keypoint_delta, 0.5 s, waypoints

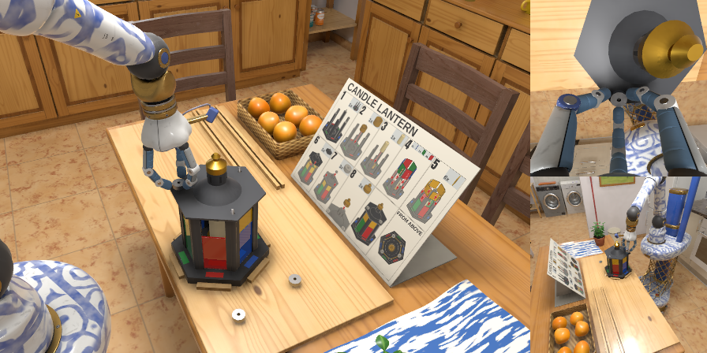R -155 553 701, 11 99 -1, -9 0 -100, 27, tips 0 -22 147, 18 11 147, -19 11 147. Base. Camera 763, 2 61 79, 100 -3 0

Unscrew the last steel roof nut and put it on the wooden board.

R499506499496501479506501525t500519491i477486486m522487488 B500500500
